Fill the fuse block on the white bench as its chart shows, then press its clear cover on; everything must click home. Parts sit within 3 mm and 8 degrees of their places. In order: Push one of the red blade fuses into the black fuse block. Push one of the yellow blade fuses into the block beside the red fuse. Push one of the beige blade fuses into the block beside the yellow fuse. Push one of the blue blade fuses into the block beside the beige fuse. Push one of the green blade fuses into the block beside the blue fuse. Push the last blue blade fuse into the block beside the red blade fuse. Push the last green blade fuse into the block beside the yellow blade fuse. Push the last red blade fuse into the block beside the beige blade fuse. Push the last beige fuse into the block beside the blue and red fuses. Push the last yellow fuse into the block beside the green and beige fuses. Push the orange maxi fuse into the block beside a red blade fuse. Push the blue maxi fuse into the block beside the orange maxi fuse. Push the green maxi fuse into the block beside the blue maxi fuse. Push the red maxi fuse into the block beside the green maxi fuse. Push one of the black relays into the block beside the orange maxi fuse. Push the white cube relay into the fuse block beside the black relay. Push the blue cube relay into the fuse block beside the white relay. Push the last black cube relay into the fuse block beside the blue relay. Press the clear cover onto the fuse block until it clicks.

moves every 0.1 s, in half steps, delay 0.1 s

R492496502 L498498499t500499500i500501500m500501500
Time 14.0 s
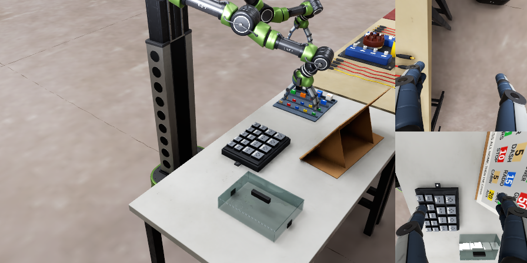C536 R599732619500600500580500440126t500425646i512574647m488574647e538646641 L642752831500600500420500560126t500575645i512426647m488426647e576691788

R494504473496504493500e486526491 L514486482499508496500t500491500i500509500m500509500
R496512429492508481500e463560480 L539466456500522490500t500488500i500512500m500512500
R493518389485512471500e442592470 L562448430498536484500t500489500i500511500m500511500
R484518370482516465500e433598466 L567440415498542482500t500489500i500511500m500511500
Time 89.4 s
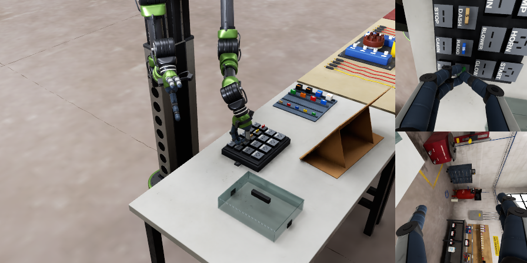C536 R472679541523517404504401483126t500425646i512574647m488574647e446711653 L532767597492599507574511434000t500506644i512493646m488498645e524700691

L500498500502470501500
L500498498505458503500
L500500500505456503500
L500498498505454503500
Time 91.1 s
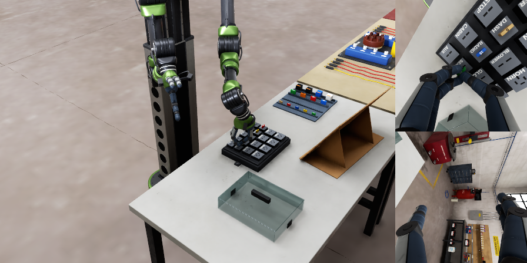C536 R472679541523517404504401483126t500425646i512574647m488574647e446711653 L532767596483598505599517497000t500506644i512494646m488498645e524691678

L499504504503494497500
L499506504503494497500
L500506502
L500506502
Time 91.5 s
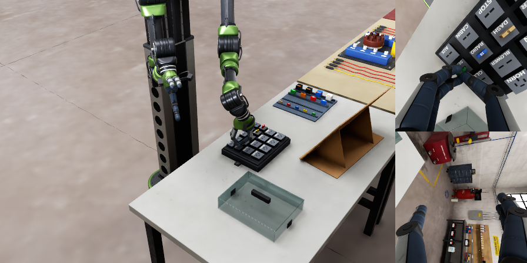C536 R472679541523517404504401483126t500425646i512574647m488574647e446711653 L532768596484599506599516499000t500506644i512494646m488498645e524690677

L500508502
L499512504
L499516506
L499516506
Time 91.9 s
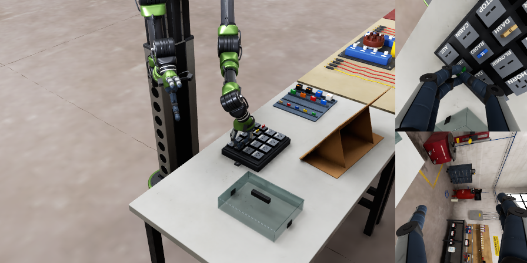C536 R472679541523517404504401483126t500425646i512574647m488574647e446711653 L532770595485599506599515500000t500506644i512494646m488498645e524689676

L499516506
Lt500493498i500513494
L499514506
hold
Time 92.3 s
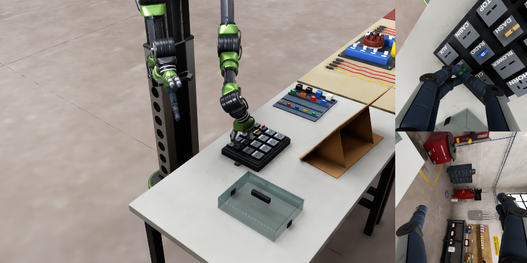C536 R472679541523517404504401483126t500425646i512574647m488574647e446711653 L532770595485599506599515500000t500506644i512494646m488498645e524689675

hold
hold
L499508506t500496499i500506498m500503499
L499504504t500500499i500501500m500501500
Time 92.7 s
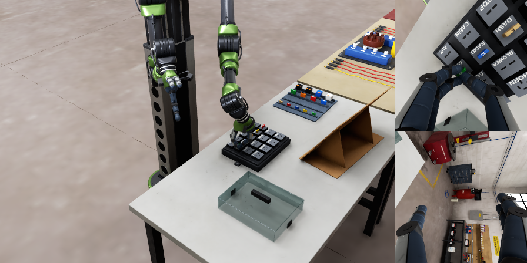C536 R472679541523517404504401483126t500425646i512574647m488574647e446711653 L532770595485599506599515500000t500506644i512494646m488498645e524689675

L499502504t500502500i500499500m500499500
L499500502t500503500i500498500m500497500
Lt500504501i500497500m500496500
L501496504t500507501i500495500m500492500
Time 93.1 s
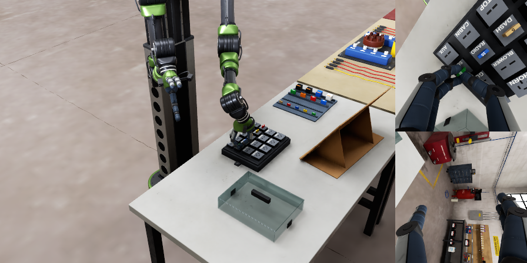C536 R472679541523517404504401483126t500425646i512574647m488574647e446711653 L532771595485599506599515500000t500507644i512491646m488496645e524689675

L501494504t500509502i500494500m500492501
L501494504t500509501i500496500
Lt500507501m500496501
hold
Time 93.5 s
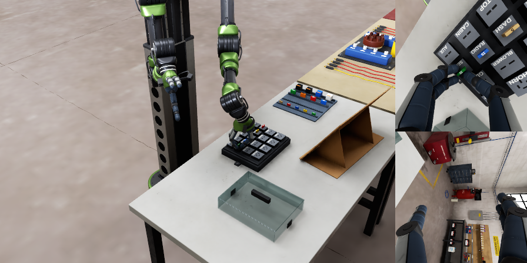C536 R472679541523517404504401483126t500425646i512574647m488574647e446711653 L532770595485599506599515500012t500516645i512486646m488488646e524689676

Lt500499500
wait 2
L499496504498516500500t500498500
L499494506496532499500
L499494506496544499500
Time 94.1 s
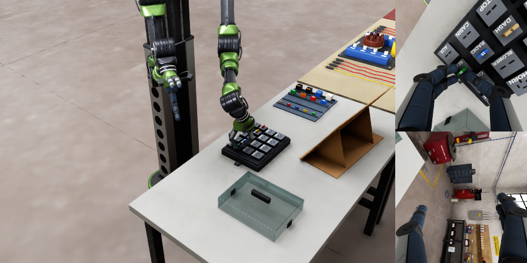C536 R472679541523517404504401483126t500425646i512574647m488574647e446711653 L532770595485599507599515496012t500516645i512485646m488487646e524691678

L499492506493546497500
L499492506493548497500
L499492506493548497500
L499494506494548499500
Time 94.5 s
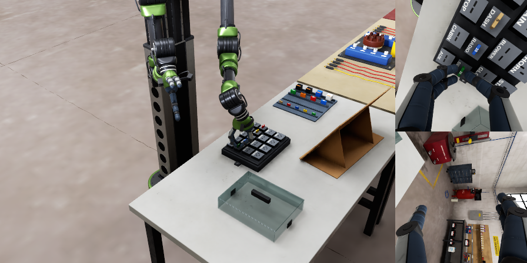C536 R472679541523517404504401483126t500425646i512574647m488574647e446711653 L532769596488599507594514468011t500515645i512485646m488487646e524695684

L499494506496548499500
L499494506496548499500
L499492504493544497500
L499494506496530499500
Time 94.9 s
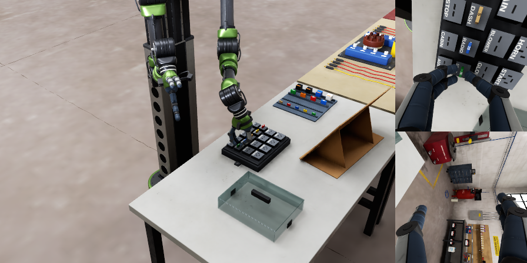C536 R472679541523517404504401483126t500425646i512574647m488574647e446711653 L532768597491599508581512442011t500515645i512485646m488487646e524699689

L499494506
hold
L501498504498502500500
hold
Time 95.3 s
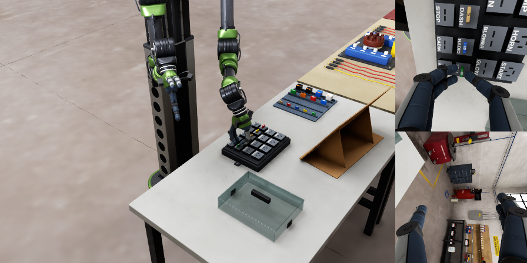C536 R472679541523517404504401483126t500425646i512574647m488574647e446711653 L532767597492599507575511435011t500515645i512485646m488487646e524700691

hold
L499498502500500500500
Lt500493500i500507499m500507499
Lt500492499i500508498m500508498
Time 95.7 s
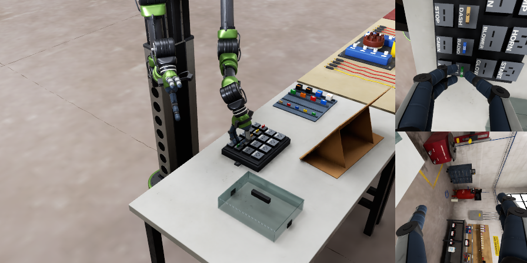C536 R472679541523517404504401483126t500425646i512574647m488574647e446711653 L532767597492599507574511434009t500514645i512487646m488488646e524700691

L500498502t500491498i500508497m500508497
Li500507497m500506497
hold
hold
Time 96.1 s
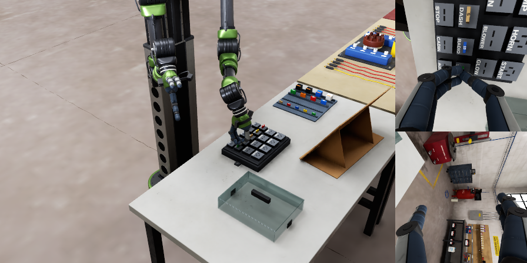C536 R472679541523517404504401483126t500425646i512574647m488574647e446711653 L532767597492599507574511434000t500506644i512495644m488495644e524700691

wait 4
L499500502
L499504502
L499506502
L499510504
L499514506t500498500
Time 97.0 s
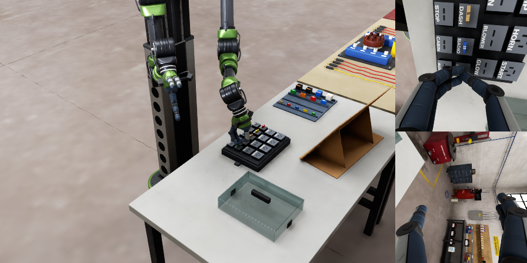C536 R472679541523517404504401483126t500425646i512574647m488574647e446711653 L531767597492599507574510434000t500506644i512496643m488496643e524700691

L497520507t500497500
L498520509m500503499
Lt500498500m500506499
L500514508
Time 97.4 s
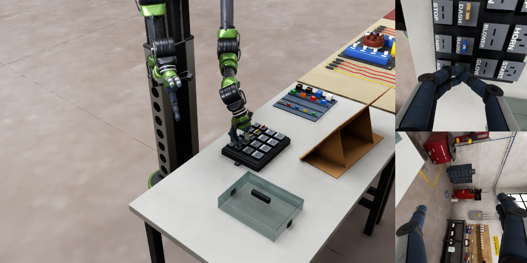C536 R472679541523517404504401483126t500425646i512574647m488574647e446711653 L531769597492600506574510434000t500504643i512494644m488495644e524700691

hold
Lm500507498
Li500502499m500505498
L499510506t500499500i500501500m500502500
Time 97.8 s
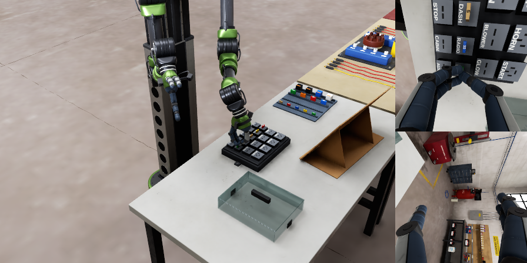C536 R472679541523517404504401483126t500425646i512574647m488574647e446711653 L531768597492600506574510434000t500504643i512494644m488495644e524700691

L499504504t500501500i500499500m500499500
L499500504t500502500i500497500m500497500
L499490504500498500500t500504500i500496500m500495500
L507466515500494500500t500505500i500495500m500495500
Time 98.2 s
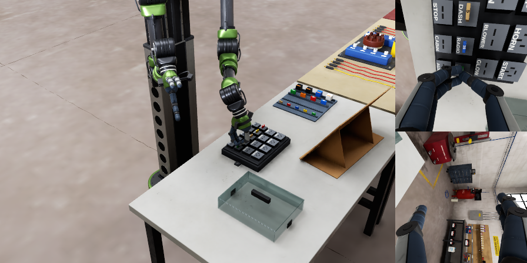C536 R472679541523517404504401483126t500425646i512574647m488574647e446711653 L531768597492599507574510434000t500505643i512493644m488494644e524700691

L521444528500486500500t500512502i500492502m500492502
L547444553500474500500i500493502m500492502
L569462576500464500500t500508501i500494502m500493502
L585480593500456500500m500495501
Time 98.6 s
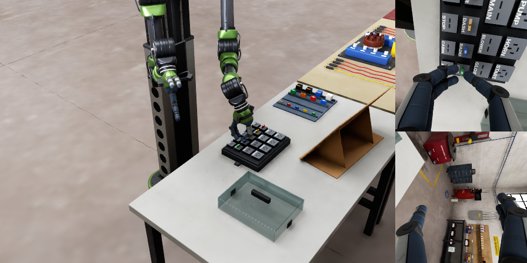C536 R472679541523517404504401483126t500425646i512574647m488574647e446711653 L536761602491599506581510442013t500516645i512485646m488486645e526703698

L588492599500454500500t500502500i500498501m500497501
L589496601502452500500
L589500601502452500500i500499500
L588500599502452500500
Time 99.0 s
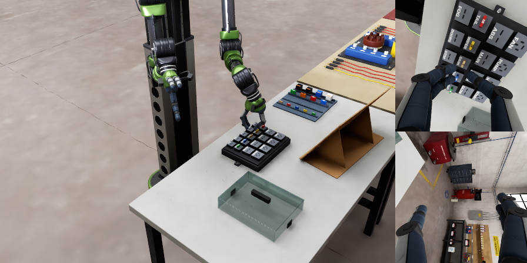C536 R472679541523517404504401483126t500425646i512574647m488574647e446711653 L549759616490599503592510462019t500519645i512483647m488483646e528707707

L588500599502452500500
L588500599502452500500
L591500600502454500500
L591500600502454500500
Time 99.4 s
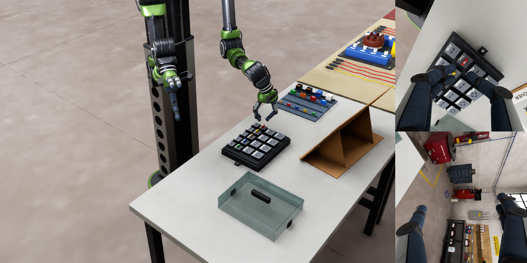C536 R472679541523517404504401483126t500425646i512574647m488574647e446711653 L566759635489599500599511494019t500519645i512482646m488482646e530710720

L589500601502454500500
L588498599501452498500
L588498599500452498500
L588500599500452500500
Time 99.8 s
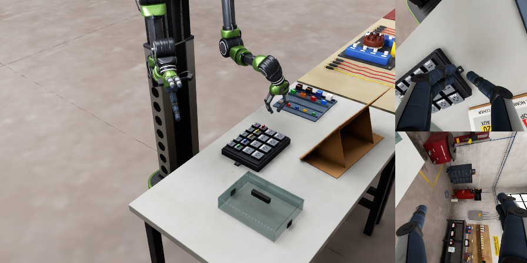C536 R472679541523517404504401483126t500425646i512574647m488574647e446711653 L582759652490599497597511522019t500519645i512482646m488482646e530711727

L588500599500454500500
L588500599502454500500
L586502599502454500500
L586508599502452500500
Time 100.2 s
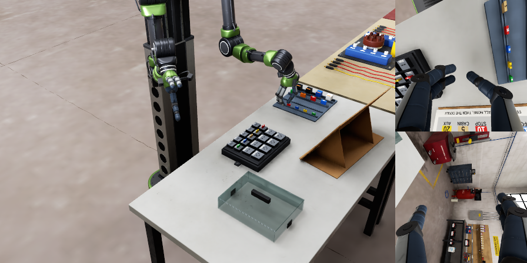C536 R472679541523517404504401483126t500425646i512574647m488574647e446711653 L597759669490599494587511548019t500519645i512482646m488482646e532711729

L586518595502452500500
L572536582502456500500
L556552563501462498500
L531554538501476498500
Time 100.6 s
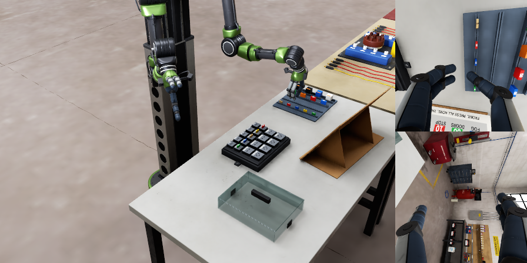C536 R472679541523517404504401483126t500425646i512574647m488574647e446711653 L611763684491599492570512570019t500519645i512482646m488482646e535711729

L514542517
L503524505
L500512502
L498506500
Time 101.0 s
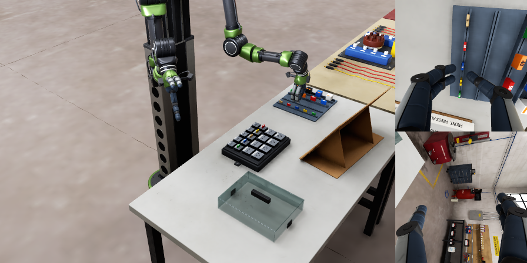C536 R472679541523517404504401483126t500425646i512574647m488574647e446711653 L614770688493599492565511575019t500519645i512482646m488482646e536710729

hold
hold
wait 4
L498498500
hold
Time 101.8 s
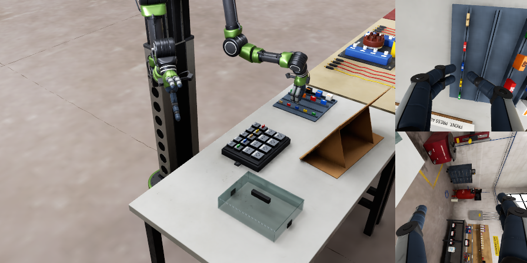C536 R472679541523517404504401483126t500425646i512574647m488574647e446711653 L614771688493599492565511575019t500519645i512482646m488482646e536710729

hold
L500522500i500501500m500501500
L500542500500498500500t500496499i500504499m500504499
L500550502t500499500i500501500m500501500
L500542502t500495499i500504499m500504499
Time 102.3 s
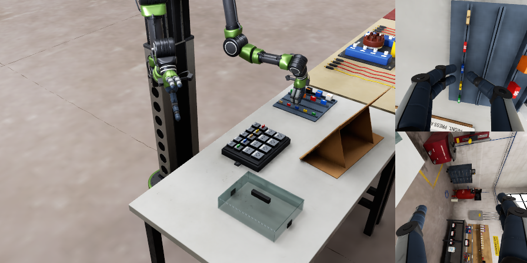C536 R472679541523517404504401483126t500425646i512574647m488574647e446711653 L614776687493599492565511576015t500517645i512484646m488484646e537710728

L500528502t500500501i500500501m500501500
L498516500t500496499i500504499m500504499
L498508500t500502501i500499501m500498501
Lm500498501
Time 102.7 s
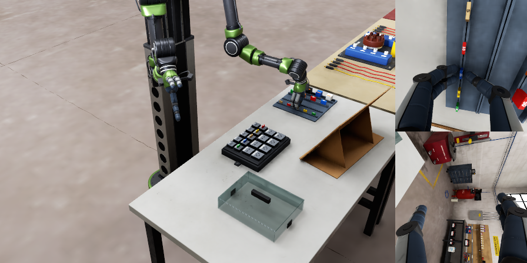C536 R472679541523517404504401483126t500425646i512574647m488574647e446711653 L614780687493599492564511576011t500515644i512486646m488487646e537710728

L499500502
hold
Li500499500
hold
L500498502
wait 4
Lt500495500i500505500m500505500
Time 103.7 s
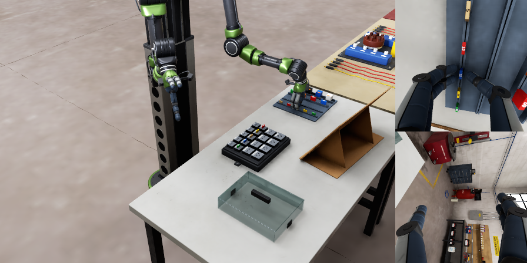C536 R472679541523517404504401483126t500425646i512574647m488574647e446711653 L614780687493599492564510576015t500517645i512484647m488484647e537710728

hold
Lt500495500i500505500m500505500
Lt500495500i500505500m500505500
Lt500495500i500505500m500505500
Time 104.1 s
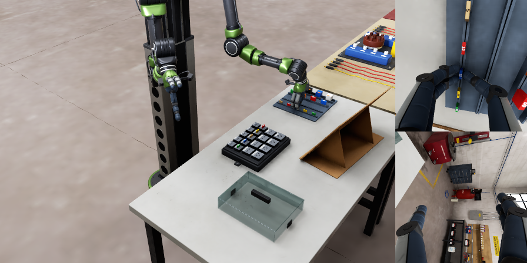C536 R472679541523517404504401483126t500425646i512574647m488574647e446711653 L614780687493599492564510576004t500511646i512489647m488490647e537710728

Lt500495500i500506500m500505500
L499482502500504500500t500498499i500502499m500502499
L499454502500510500500t500493496i500506497m500506497
L495424497500524500500t500488493i500509495m500509495
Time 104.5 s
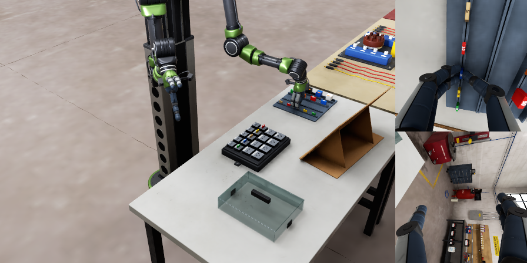C536 R472679541523517404504401483126t500425646i512574647m488574647e446711653 L614778688493599492566510574001t500510646i512491647m488492647e536710728

L485402489500540500500t500487493i500510495m500510495
L465404473500554500500
L438420455500562500500t500489495
L418446437500566500500
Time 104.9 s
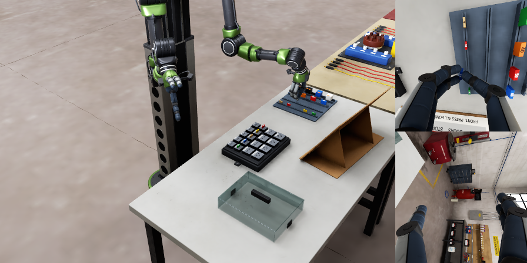C536 R472679541522517404504401483126t500425646i512574647m488574647e446711653 L610762683491599495584510553000t500509644i512492646m488492646e532711731

L405470425500568500500
L402486420498568500500
L399496419498566500500
L399498419498566500500
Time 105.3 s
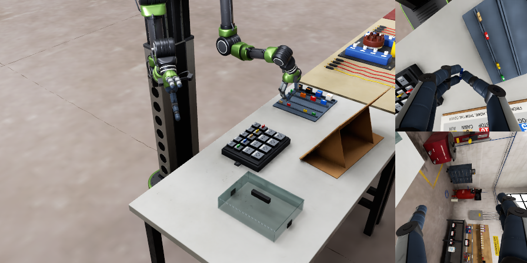C536 R472679541522517404504401483126t500425646i512574647m488574647e446711653 L593758670490600499598510516000t500509644i512492646m488492646e527711734

L398500421499566502500
L397500419499568502500
L397500419499568502500
L397502419498566500500
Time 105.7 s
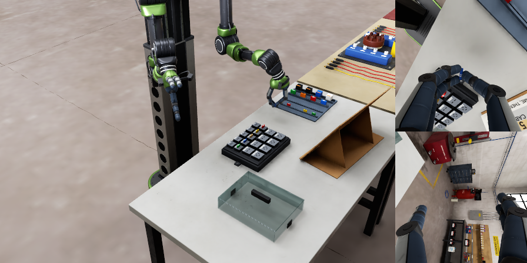C536 R472679541522517404504401483126t500425646i512574647m488574647e446711653 L576758656490599503597510476000t500509644i512492646m488492646e526711735

L399508419498566500500
L407518427499562502500
L422532438499556502500
L445540457499542502500
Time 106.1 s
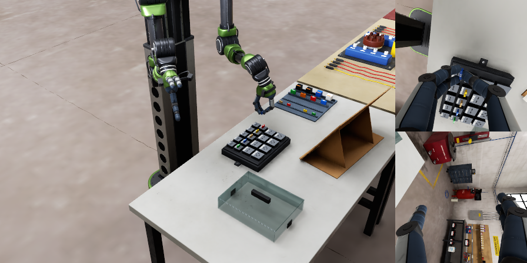C536 R472679541522517404504401483126t500425646i512574647m488574647e446711653 L560761643492599507581510442000t500509644i512492646m488492646e526711732

L468540477
L488530493
L498518500498502500500
L500510502
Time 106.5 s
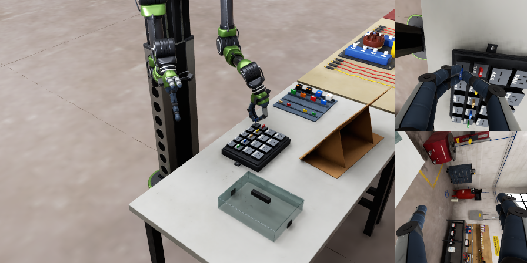C536 R472679541523517404504401483126t500425646i512574647m488574647e446711653 L556766640492599507575511434000t500509644i512492646m488492646e526711731

hold
hold
hold
L499504502500494502500
L499508502500492502500
